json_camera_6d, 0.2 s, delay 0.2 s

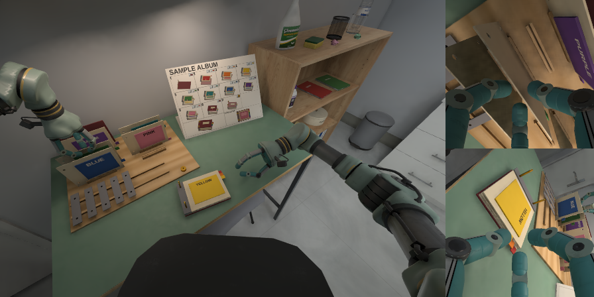R 63 68 614, -88 47 1, -46 -88 11, 22, tips 0 -19 147, 16 9 147, -16 9 147. L -468 2 589, -4 64 76, -57 -64 52, 21, tips 0 18 147, 16 -9 147, -16 -9 147. Base. Camera 560, 0 -69 -73
{"right": {"position": [0.063, 0.068, 0.614], "rotation": [-0.065, -0.094, -0.993, -0.464, -0.878, 0.114], "gripper": 0.022, "thumb": [0.000, -0.019, 0.147], "index": [0.016, 0.009, 0.147], "middle": [-0.016, 0.009, 0.147]}, "left": {"position": [-0.468, 0.002, 0.589], "rotation": [-0.824, 0.413, -0.387, -0.565, -0.643, 0.517], "gripper": 0.021, "thumb": [0.000, 0.018, 0.147], "index": [0.016, -0.009, 0.147], "middle": [-0.016, -0.009, 0.147]}, "base": [0.000, 0.000, 0.000]}

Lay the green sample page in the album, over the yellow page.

{"right": {"position": [0.063, 0.068, 0.614], "rotation": [-0.065, -0.094, -0.993, -0.464, -0.879, 0.114], "gripper": 0.022, "thumb": [0.000, -0.019, 0.147], "index": [0.016, 0.009, 0.147], "middle": [-0.016, 0.010, 0.147]}, "left": {"position": [-0.468, 0.003, 0.591], "rotation": [-0.824, 0.415, -0.386, -0.566, -0.643, 0.517], "gripper": 0.004, "thumb": [0.000, 0.010, 0.147], "index": [0.008, -0.005, 0.147], "middle": [-0.007, -0.004, 0.147]}, "base": [0.000, 0.000, 0.000]}
